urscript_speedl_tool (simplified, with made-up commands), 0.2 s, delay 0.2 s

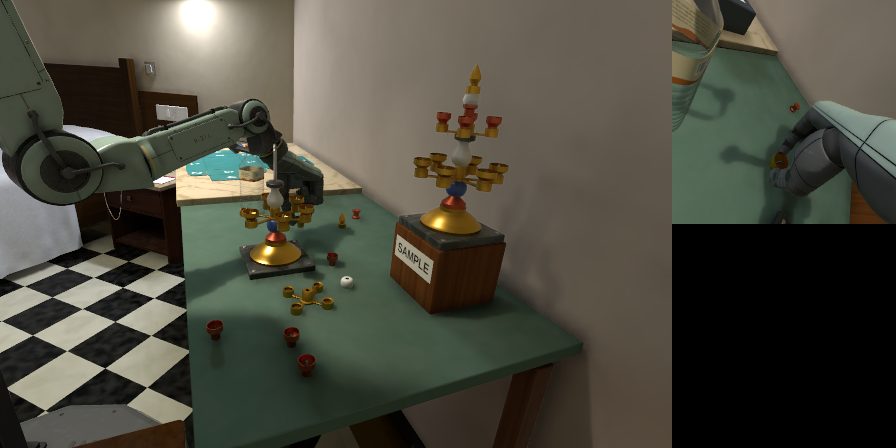R -68 322 856, 12 99 -13, 74 0 67, 13, tips 20 32 149, 21 76 150, 8 52 83, -13 49 74. Base. Camera 366, 2 37 93, 100 -5 0

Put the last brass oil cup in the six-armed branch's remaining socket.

speedl(in_tool([0.039, -0.150, -0.146, -0.09, -0.01, -0.61]), a=5)
rq_move(255)
set_thumb([0.000, 0.000, 0.000])
set_index([0.000, 0.000, 0.000])
set_middle([0.000, 0.000, -0.007])
set_ring([0.000, 0.002, -0.007])
set_base([0.000, 0.000, 0.00])
